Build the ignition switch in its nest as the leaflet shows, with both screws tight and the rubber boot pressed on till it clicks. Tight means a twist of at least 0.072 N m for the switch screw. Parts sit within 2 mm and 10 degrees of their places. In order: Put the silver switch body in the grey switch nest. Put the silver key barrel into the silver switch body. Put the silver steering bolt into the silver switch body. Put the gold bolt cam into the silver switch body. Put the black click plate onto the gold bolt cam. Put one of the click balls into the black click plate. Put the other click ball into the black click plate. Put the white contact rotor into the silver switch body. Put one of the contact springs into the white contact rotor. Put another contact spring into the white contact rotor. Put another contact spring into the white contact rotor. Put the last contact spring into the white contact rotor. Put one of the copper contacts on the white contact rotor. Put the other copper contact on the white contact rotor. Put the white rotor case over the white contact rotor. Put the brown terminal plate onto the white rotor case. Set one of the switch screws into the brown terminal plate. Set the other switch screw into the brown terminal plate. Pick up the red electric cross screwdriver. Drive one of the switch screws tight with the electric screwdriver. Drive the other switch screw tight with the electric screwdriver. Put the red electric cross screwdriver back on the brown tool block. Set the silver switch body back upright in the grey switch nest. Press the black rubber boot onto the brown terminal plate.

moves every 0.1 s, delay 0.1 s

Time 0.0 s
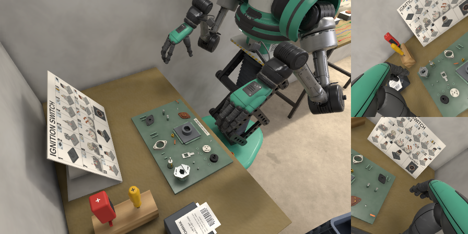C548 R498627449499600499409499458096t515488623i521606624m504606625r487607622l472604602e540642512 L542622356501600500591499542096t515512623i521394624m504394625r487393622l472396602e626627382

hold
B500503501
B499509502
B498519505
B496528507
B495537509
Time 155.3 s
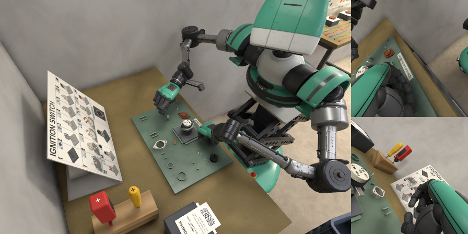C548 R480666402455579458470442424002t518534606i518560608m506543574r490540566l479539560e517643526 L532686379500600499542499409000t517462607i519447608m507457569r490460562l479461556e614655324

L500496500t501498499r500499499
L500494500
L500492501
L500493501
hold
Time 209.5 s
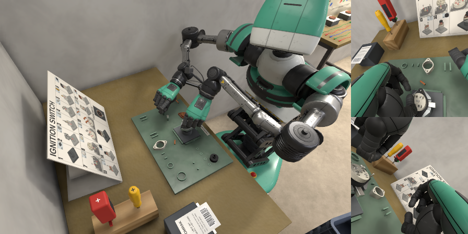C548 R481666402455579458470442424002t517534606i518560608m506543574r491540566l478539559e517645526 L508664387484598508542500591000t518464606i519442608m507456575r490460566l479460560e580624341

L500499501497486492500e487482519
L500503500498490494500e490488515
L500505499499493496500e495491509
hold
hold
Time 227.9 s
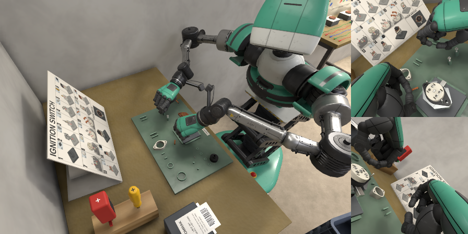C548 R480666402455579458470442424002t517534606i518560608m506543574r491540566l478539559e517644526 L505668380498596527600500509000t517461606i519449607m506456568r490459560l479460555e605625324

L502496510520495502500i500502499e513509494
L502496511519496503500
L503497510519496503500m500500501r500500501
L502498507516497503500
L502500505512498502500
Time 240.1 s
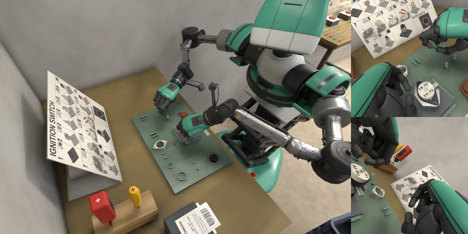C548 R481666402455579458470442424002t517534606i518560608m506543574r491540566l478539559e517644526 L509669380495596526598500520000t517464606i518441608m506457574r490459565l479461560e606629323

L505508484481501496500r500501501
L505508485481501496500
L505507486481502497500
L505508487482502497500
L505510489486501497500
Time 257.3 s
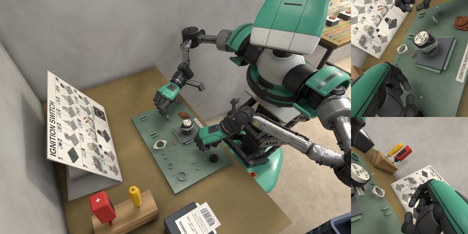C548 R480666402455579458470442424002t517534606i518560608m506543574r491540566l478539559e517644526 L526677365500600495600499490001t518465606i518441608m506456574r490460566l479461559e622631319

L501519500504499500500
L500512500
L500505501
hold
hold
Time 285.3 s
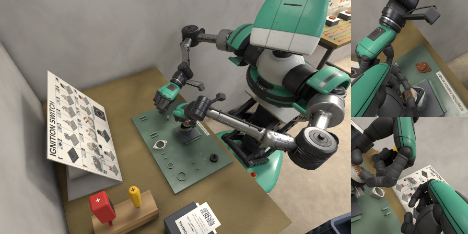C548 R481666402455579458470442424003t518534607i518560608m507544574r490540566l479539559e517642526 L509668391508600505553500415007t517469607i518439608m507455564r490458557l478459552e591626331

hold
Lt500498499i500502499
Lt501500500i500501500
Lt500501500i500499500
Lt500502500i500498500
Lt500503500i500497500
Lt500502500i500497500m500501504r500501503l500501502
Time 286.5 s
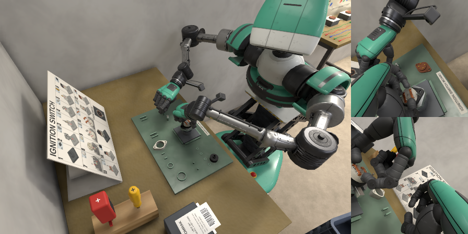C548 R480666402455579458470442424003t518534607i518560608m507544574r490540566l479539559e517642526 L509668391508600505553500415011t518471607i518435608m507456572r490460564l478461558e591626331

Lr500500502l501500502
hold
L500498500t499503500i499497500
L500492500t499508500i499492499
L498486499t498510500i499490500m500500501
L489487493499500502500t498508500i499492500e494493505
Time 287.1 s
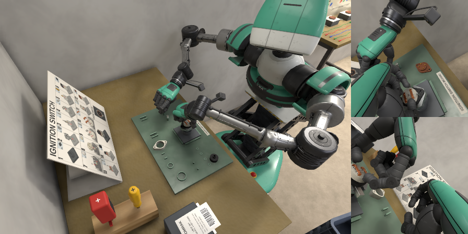C548 R480666402455579458470442424003t518534607i518560608m507544574r490540566l479539559e517642526 L509666391508600505553500415018t517476607i517429608m507457574r490460566l479461560e590625332

L479493487498500503500t499505500e491494508
L470507481497500505500t500502500e487501510
L464519478496500505500e483509513
L461527475496500506500e481514515
L461527476496500506500e479514518
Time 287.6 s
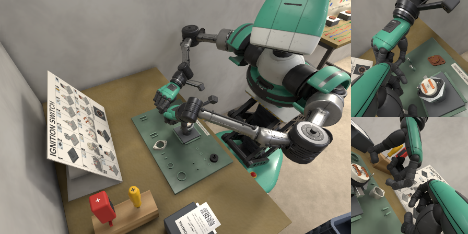C548 R481666402455579458470442424003t518534607i518560608m507544574r490540566l479539559e517642526 L495669383502600501553500415027t516483607i516423608m507457575r490460566l479461560e583627338

L465524478496500506500e480513519
L470521482497501505500e482511520
L479517487498500504500
L488514492
L495507496499500502500
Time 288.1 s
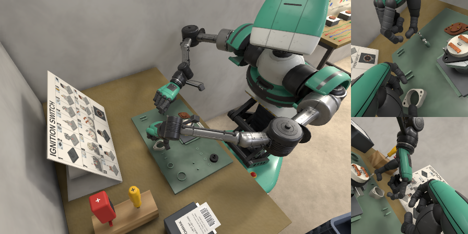C548 R480666402455579458470442424003t518534607i518560608m507544574r490540566l479539559e517642526 L480680373495600497552500415027t516483607i516423608m507457575r490460566l479461560e575632346

L498502499
hold
hold
hold
L500502500
L500505500
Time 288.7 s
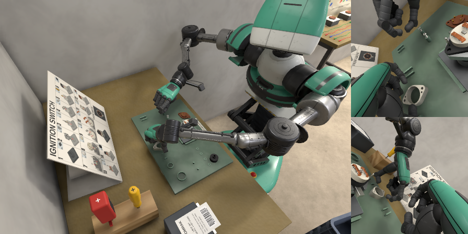C548 R480666402455579458470442424003t518534607i518560608m507544574r490540566l479539559e517642526 L479681373494600496552500415027t516483607i516423608m507457575r490460566l479461560e575633346

L500507500
L501507500
hold
hold
hold
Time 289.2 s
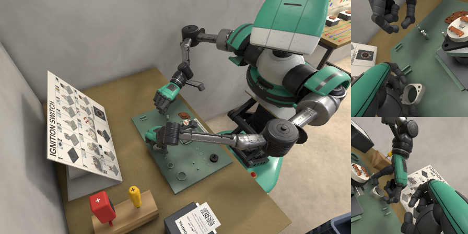C548 R480666402455579458470442424003t518534607i518560608m507544574r490540566l479539559e517642526 L479684373494600496552500415027t516483607i516423608m507457575r490460566l479461560e575634346

Lt501497500i500503500
Lt501494500i500505500
Li501505500
Li501505500
Lt499503500i500501500
Lt500501499i500503499m500500499l500500499
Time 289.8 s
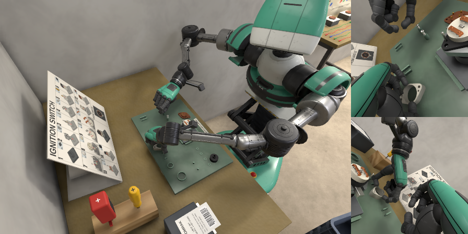C548 R480666402455579458470442424003t518534607i518560608m507544574r490540566l479539559e517642526 L479684373494600496552500415021t517478607i517428608m507457575r490460566l479461560e575634346

Lt500499499i500503499m500500497r500500497l500500497
hold
Lt501496499i501504499m500500497r500500497l501500497
L500498500t501495499i501506499m500500497r500500497l501499498
L500496500i501507498m500500497l501499498
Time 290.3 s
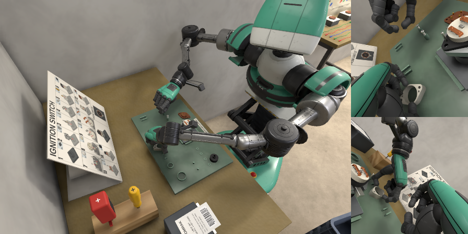C548 R481666402455579458470442424003t518534607i518560608m507544574r490540566l479539559e517642526 L479684373494600496552500415021t516479607i517429608m507457571r490460563l479461557e575634346

L500493501t500494498m500500497r500500497l500500498
L500491500t500493497i501508497m500500497l500500498
L500493500m500500497r500499497l500500498
hold
Lm500500497r500499498l500499498
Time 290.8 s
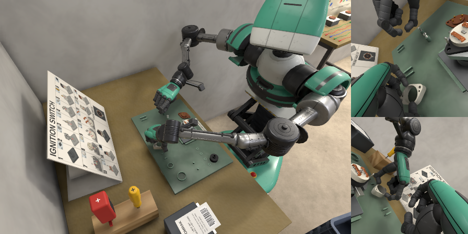C548 R481666402455579458470442424003t518534607i518560608m507544574r490540566l479539559e517642526 L479681373494600496552500415021t517479607i517430608m507457566r490459558l479460553e575633346

hold
hold
L502492501t499493498m500499499r500499499l500499499
L506484504
L515475509
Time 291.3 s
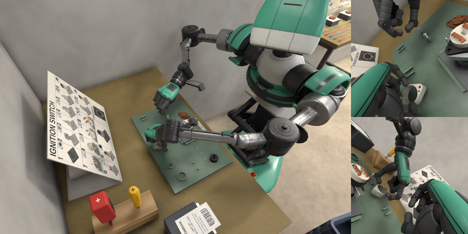C548 R480666402455579458470442424003t518534607i518560608m507544574r490540566l479539559e517642526 L480679373494600496552500415021t517479607i517430608m507456563r490458556l478459551e576632345

L524471515500501499500e517484482
L532466519501502499500e521480479
L536463522
L538462523501502499500
L537463524501502499500
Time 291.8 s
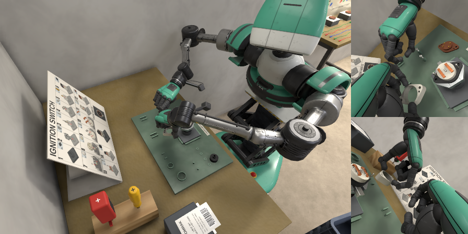C548 R481666402455579458470442424003t518534607i518560608m507544574r490540566l479539559e517642526 L492665380494600496551500414021t516479607i517430608m507456563r490458556l478458551e584624337

L535474522501502499500e518486489
L530487519501502499500e515491491
L518505511
L507518505
L501522500
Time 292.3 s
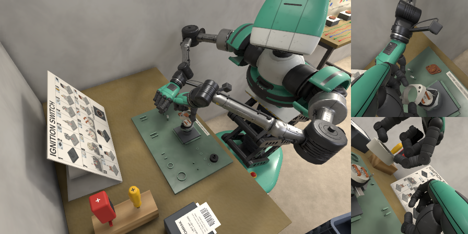C548 R481666402455579458470442424003t518534607i518560608m507544574r490540566l479539559e517642526 L507655390494600497548501412021t516479607i517430608m507456563r490458556l478458551e593619331

L500516500
L501508500
hold
L500500500
hold
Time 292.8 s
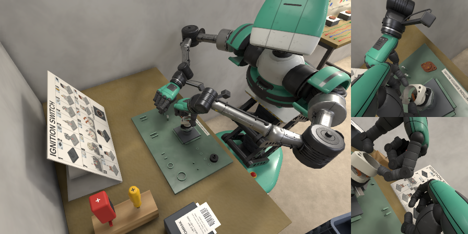C548 R481666402455579458470442424003t518534607i518560608m507544574r490540566l479539559e517642526 L507662390494600497548500412021t516479607i517430608m507456563r490458556l478458551e593622330

hold
L500500500500498500500
L500500500501497499500
L501501500
L501502500500499499500
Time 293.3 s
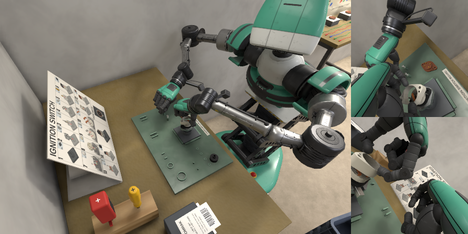C548 R480666402455579458470442424003t518534607i518560608m507544574r490540566l479539559e517642526 L507663390495600498550500413021t516479607i517430608m507456563r490458556l478458551e593622330

L500503500
L500502501
L500502500
hold
hold
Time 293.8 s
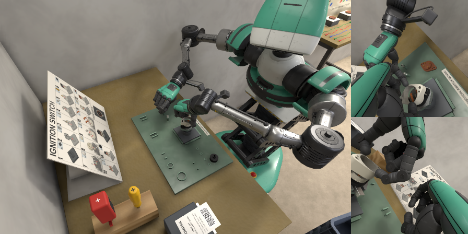C548 R480666402455579458470442424003t518534607i518560608m507544574r490540566l479539559e517642526 L507664390496600498551500414021t516479607i517430608m507456563r490458556l478458551e593623330

hold
L500503500
L500506500
L500508500
L500507500
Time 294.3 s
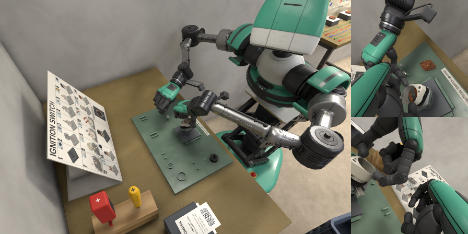C548 R481666402455579458470442424003t518534607i518560608m507544574r490540566l479539559e517642526 L507666390496600498551500414021t516479607i517430608m507456563r490458556l478458551e593624330

L500505500
L500503500
Le501497500
hold
hold
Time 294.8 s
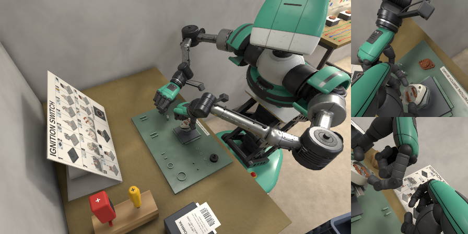C548 R480666402455579458470442424003t518534607i518560608m507544574r490540566l479539559e517642526 L507667390496600498551500414021t516479607i517430608m507456563r490458556l478458551e593624330

hold
hold
Lt500497499i501504499
Lt499500500i500501500
Lt500501500i500499500
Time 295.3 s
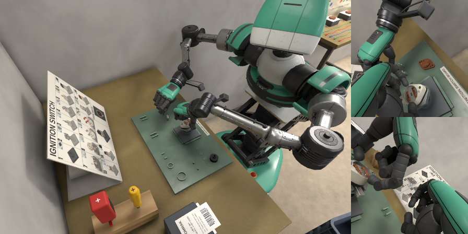C548 R481666402455579458470442424003t518534607i518560608m507544574r490540566l479539559e517642526 L507667390496600498551500414021t516479607i517430608m507456563r490458556l478458551e593624330

Lt500502500i500498500
Lt500503500i500497500
Lt500503500i499495500m500501505r500500503l500502504
Li499496499m500501506r500501504l500501503
Lt500501499m500500506r500502507l501502506
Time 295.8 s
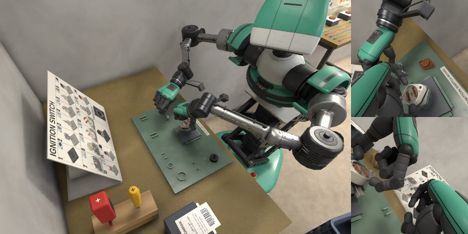C548 R480666402455579458470442424003t518534607i518560608m507544574r490540566l479539559e517642526 L507667390496600498551500414027t516482607i516425608m507457567r490458559l478460554e593624330

Lt500500499m500500506l501500503
Lm500500505r500500504l500500503
Lr500500502l500500502
Lr500500502
Lm500500501
Rt500497500i500503500 L501499500t500498500i500503500l500501501
Rt500492500i499509500 L500495497t501492500i501508500
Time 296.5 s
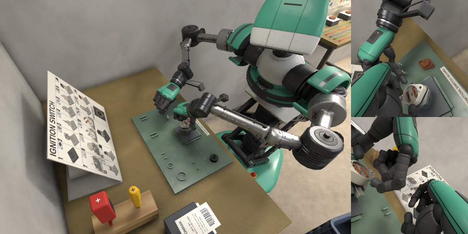C548 R480666402455579458470442424003t518534607i518560608m507544574r490540566l479539559e517642526 L507667390496600498551500414027t516482606i516424607m507457574r490460565l478460558e593624330

Rt499491500i498509500 L499491493501499501500t501489500i501512500
Rt499493500 L499492492502495503500t501490500i501512500
R501500500 L500497493504491505500i501505500
R504501502502501499500 L500500489505487507500i501505500
R507503504504502497500 L500501484506484509500t500495500
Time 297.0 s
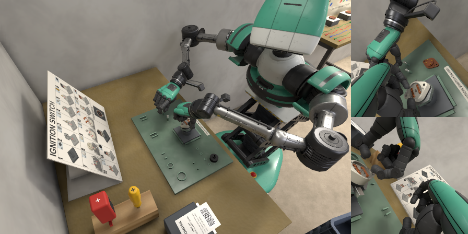C548 R481666402455579458470442424017t517524606i517569608m507544574r490540566l479539559e517642526 L506665387491600501558506418008t517470607i518437608m507457574r490460566l478461559e598624327

R512506507507503494500 L500501481506483510500t500504499i500503499
R516508509509503492500 L499501481506483511500t501502500i500501500e528501488
R520510511511504490500e497491498 L498501481505483511500t501499500
R522512513513505488500 L499501481504483511500t500498499i500502499m500500499
R523512513514506487500 L499501482503484511500t500499500i499500500m499500500
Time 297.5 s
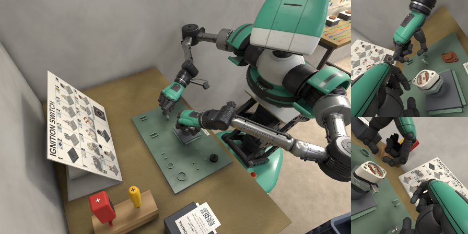C548 R488671407464589472459458419018t517524606i517570608m507544574r490540566l479539559e516639525 L505666377473596505576525440005t518469606i518440608m507457574r490460566l478461559e612625321

R524513513513505487500 L499501482502484511500t500499500i500501500
R524513513513505487500 L499502483501483512500t500497499i500502499m500500499r500500499l501499499
R523513513513505487500 L499503483501483512500t500499500i500500501m500500501r499500500l501500500
R521512512512505488500 L498502483500483512500t500499501i500499501m500500501
R517511510510504489500 L498502483500483511500r500500501l500500501
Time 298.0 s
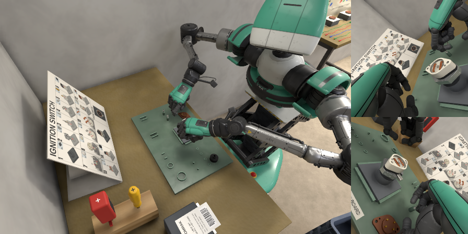C548 R501678414484599496445487418018t517524606i517570608m507544574r490540566l479539559e514638522 L503666368453588497583543465002t518467606i518441608m506457574r490460565l479461559e620631319

R511509507506503492500 L498501484499484511500
R506508503504502496500 L498501486498486510500
R503506501 L498500489498489508500
L498500493498493506500
L499500496499496503500
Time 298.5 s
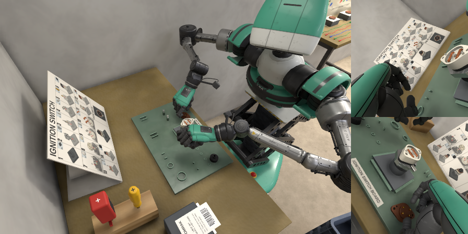C548 R505682417493600504441500419018t517524606i517570608m507544574r490540566l479539559e513639520 L502667360442580483581556484003t518466607i518440608m506457574r490460566l479461560e622639319

L500500499
hold
hold
hold
R500503501
R500506501
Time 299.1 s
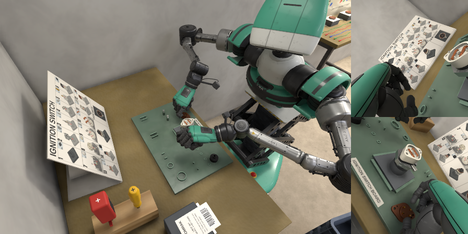C548 R505682417493600504441500419018t517524606i517570608m507544574r490540566l479539559e513639520 L502667359441579481581557486003t518466607i518440608m506457574r490460566l479461560e622640319

R501507500
R500505500
R500503500
hold
hold
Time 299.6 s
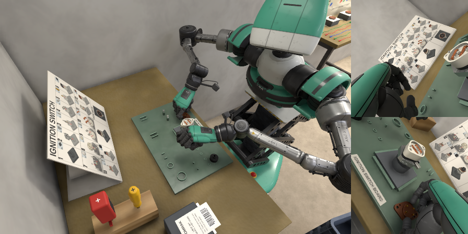C548 R505685417493600504441500419018t517524606i517570608m507544574r490540566l479539559e513640520 L502667359441579481581557486003t518466607i518440608m506457574r490460566l479461560e622640319

hold
Rt501505500i501495500
hold
Ri501495500
Rt500499500i500499500
Rt500500499i500497499r500500499
Rt500503498i501495497m500500497r500500497l500500498
Rt500502498i501496498
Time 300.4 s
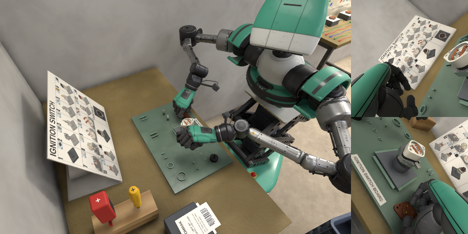C548 R505685417493600504441500419013t517526607i518565608m507544574r490540566l479539559e513640520 L502667359441579481581557486003t518466607i518440608m506457574r490460566l479461560e622640319

Rt500504498i501495498m500500497r500500497l500500497
Rt500505498m500500497r500500497
Ri501494498m500500497r500500497l501501498
R500499500t500506498i501493498m500500497r500500497l501501498
R500497500
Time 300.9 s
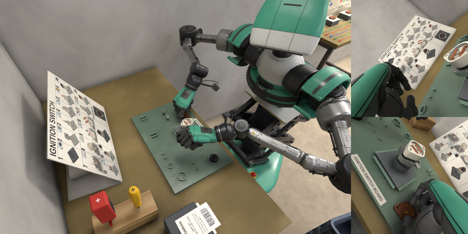C548 R505685417493600504441499419012t518527607i518565608m507544569r490540561l479540555e513640520 L502667359441579481581557486003t518466607i518440608m506457574r490460566l479461560e622640319

R500494500t500506497i501493497m500500497r500501497l500500498
R500492500
R500492500m500500497r500501498l500500498
hold
hold
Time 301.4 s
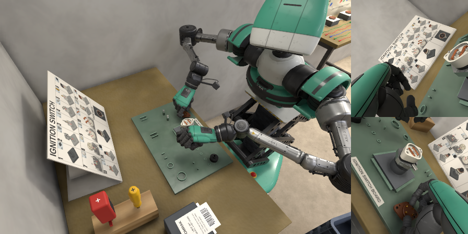C548 R505682417493600504441499419012t517527607i518565608m507544564r490541557l479540552e513639520 L502667359441579481581557486003t518466607i518440608m506457574r490460566l479461560e622640319

Rm500501499r500501499l500501499
hold
R501499500
R501492500m500500499r499501499
R500484499e499491498
R500474494
R501469488500499500500
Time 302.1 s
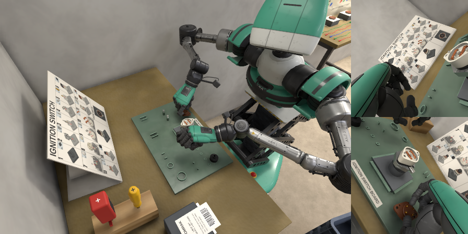C548 R505678417493600504441500419012t517527607i518565608m507545562r490543556l478541551e512636519 L502667359441579481581557486003t518466607i518440608m506457574r490460566l479461560e622640319

R502473484500493500500
R501481484500487500500
R501488487500483500500
R501492490500482500500
R501493489499481500500
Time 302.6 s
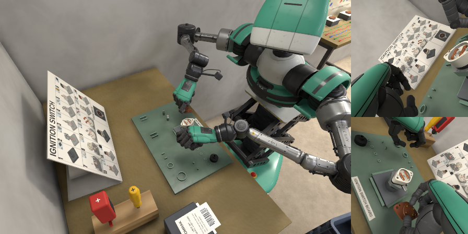C548 R506668410493600504454500411012t517527607i518565608m507545562r490543556l478541551e510634514 L502667359441579481581557486003t518466607i518440608m506457574r490460566l479461560e622640319

R501493486499481500500
R502493484500481500500
R502492482500482500500e495497485
R501491481499482500500e495496484
R501490481499482500500
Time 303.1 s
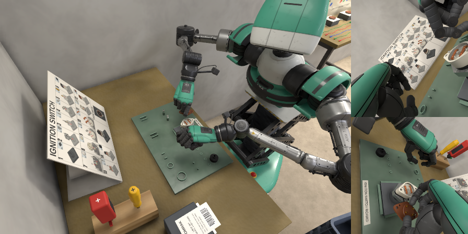C548 R507664402491600500488499401012t517527607i518565608m507545562r490543556l478541551e508633507 L502667359441579481581557486003t518466607i518440608m506457574r490460566l479461560e622640319

R502491482500481500500
R502491482500481500500
R502492483499482500500
R501494485499484500500
R501499489499489500500
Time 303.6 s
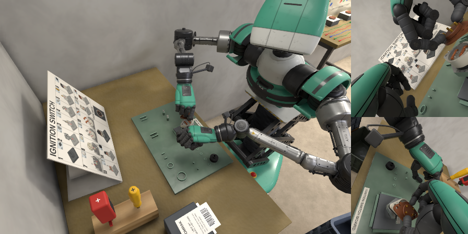C548 R507660393492600497520499402012t517527607i518565608m507545562r490543556l478541551e505634497 L502667359441579481581557486003t518466607i518440608m506457574r490460566l479461560e622640319

R501505493500494500500
R501510497
R500511499500499501500
R500507500
hold
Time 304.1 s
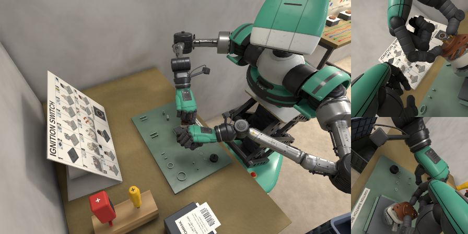C548 R507663390491600496529499404012t517527607i518565608m507545562r490543556l478541551e505636495 L502667359441579481581557486003t518466607i518440608m506457574r490460566l479461560e622640319

hold
R500500501499500499500
R500501501
R500502501
R501502500500500499500
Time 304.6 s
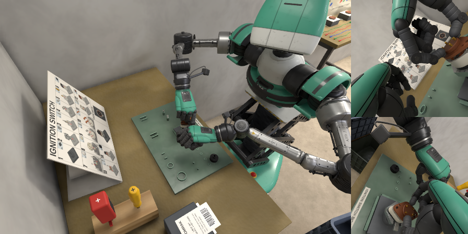C548 R507664390492600495529498404012t517527607i518565608m507545562r490543556l478541551e505637495 L502667359441579481581557486003t518466607i518440608m506457574r490460566l479461560e622640319

R501502500
R500502500
R500502500
R500501500
hold
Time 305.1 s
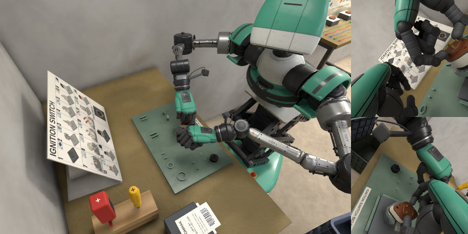C548 R507665390493600496528498404012t517527607i518565608m507545562r490543556l478541551e505637495 L502667359441579481581557486003t518466607i518440608m506457574r490460566l479461560e622640319

hold
Rt500503499i500496499
Rt500499500i500499500
Ri500501500
Rt500498500i500502500
Rt500497500i500504500m500500501r500500501
